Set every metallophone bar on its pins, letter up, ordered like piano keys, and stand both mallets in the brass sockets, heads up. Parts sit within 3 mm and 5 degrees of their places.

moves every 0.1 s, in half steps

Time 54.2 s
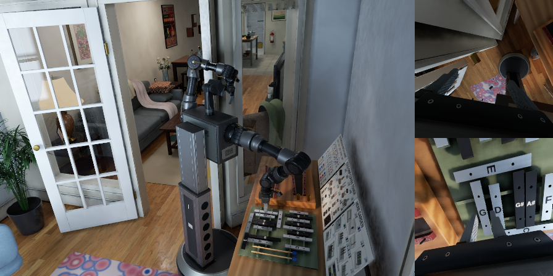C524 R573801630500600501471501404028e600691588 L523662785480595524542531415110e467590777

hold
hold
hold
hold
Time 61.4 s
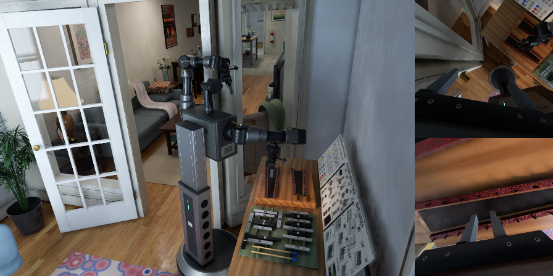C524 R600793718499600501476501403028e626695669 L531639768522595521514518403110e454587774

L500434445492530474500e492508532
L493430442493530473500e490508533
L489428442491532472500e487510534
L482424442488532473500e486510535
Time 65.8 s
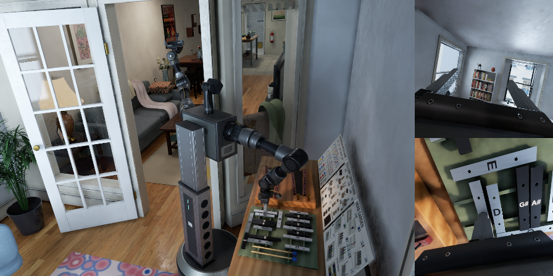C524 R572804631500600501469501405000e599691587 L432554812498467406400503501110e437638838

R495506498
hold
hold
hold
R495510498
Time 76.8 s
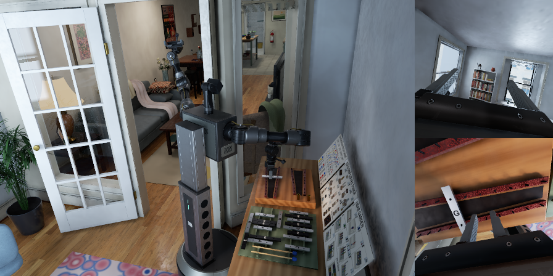C524 R593785697500600501475501403028e628692653 L432554812498467406400503501110e437638838

R465506388498502499500e495508414
R468506389e489510403
R484506388500502500500e478500378
R501506384500502500500
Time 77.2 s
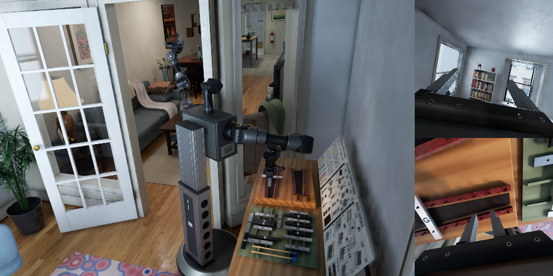C524 R588786676500600501474501404028e625693633 L432554813498467406400503501110e437638839

R508508383
R504506383500502500500
R495506384500502500500
R483504385
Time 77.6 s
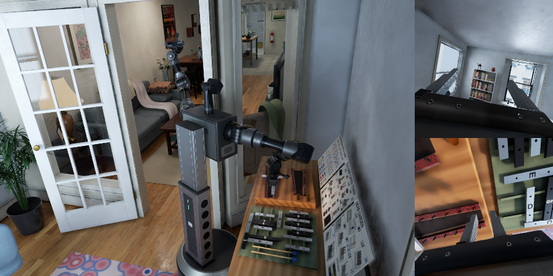C524 R589787653500600501472500404028e611690601 L433554812498467406400503501110e437638838

R471504388
R460506392500502500504
R445508397
R435516410
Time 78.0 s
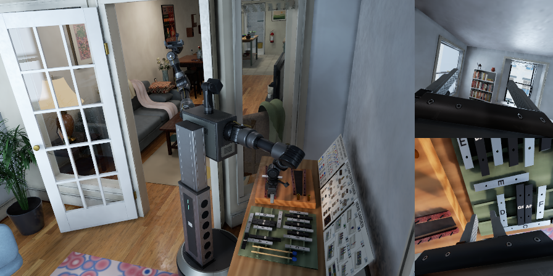C524 R582787632500600500471500404032e590682579 L432554812498467406400503501110e437638838

R427536443
R432558472e535518524
R456568491e567540550
R479564497
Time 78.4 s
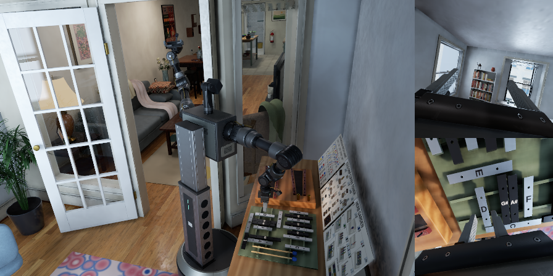C524 R570796624500600499471499404032e590682578 L432554812498467406400503501110e437638838

R493542501
hold
hold
hold
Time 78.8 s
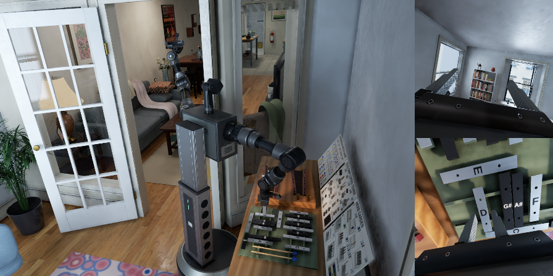C524 R570801624499600500471500404032e594685581 L432554812498467406400503501110e437638838

hold
hold
R496504500
R496506500
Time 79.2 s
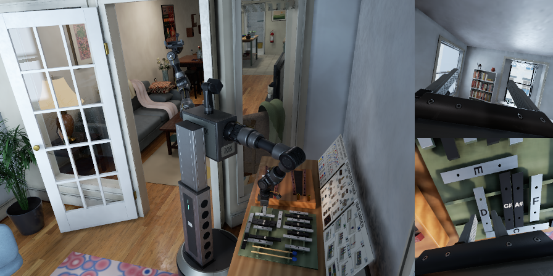C524 R570801624499600500471500404032e593685581 L433554812498467406400503501110e437638838

R496506500
hold
hold
R495516498499502497500
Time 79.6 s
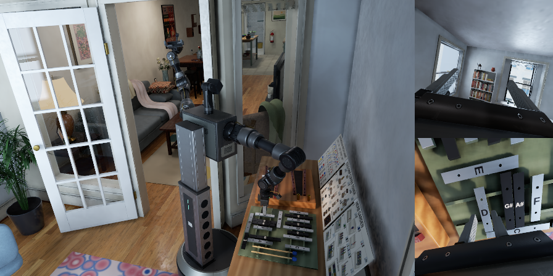C524 R570801624500600500471500404032e594686582 L432554812498467406400503501110e437638838

R494526495498502495500
R494530495
R494526495
R496522498
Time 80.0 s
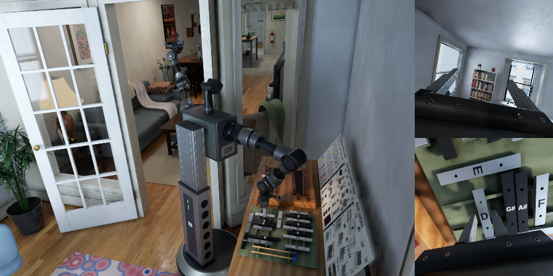C524 R570805624502600499470500405032e597690585 L432554812498467406400503501110e437638838

R495522498
R495518498e505516509
R494516499
R493510497
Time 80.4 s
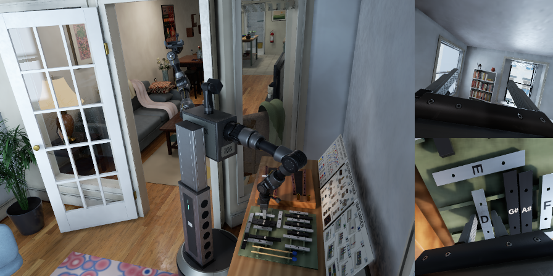C524 R570809624502600499470499405032e597693586 L432554812498467406400503501110e437638838

hold
hold
R495504498501500498480
hold
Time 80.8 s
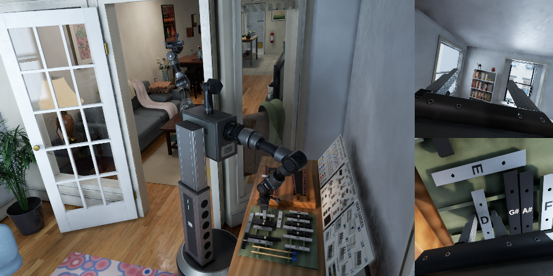C524 R571809624502600499470500405032e597693586 L432554812498467406400503501110e437638838

hold
hold
hold
hold
R495498498
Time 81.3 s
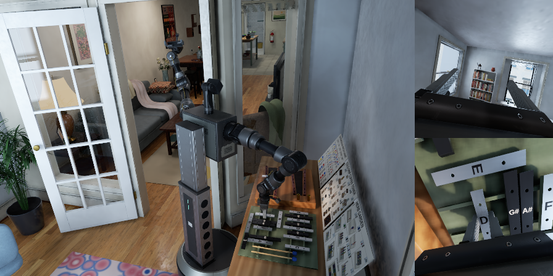C524 R571809624502600499470500405021e597693586 L432554812498467406400503501110e437638838

R493470497
R493438497
R497410497
R511402496
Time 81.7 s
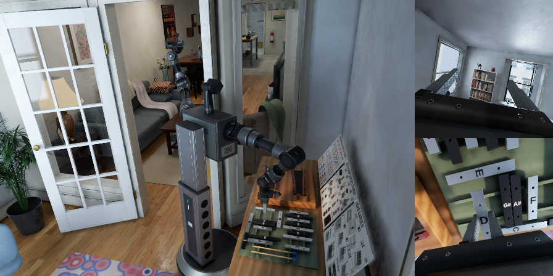C524 R571795624503600499470500405021e593683581 L433554812498467406400503501110e437638838

R545420498
R574448507
R581474540499498502500
R569492577499496502500
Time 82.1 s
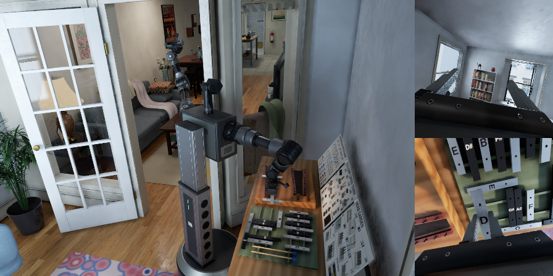C524 R584785629502600500471500404021e588674577 L432554812498467406400503501110e437638838

R553502607
R538504616500498500500
R522502622500498500500
R507502621500496500500e599580641
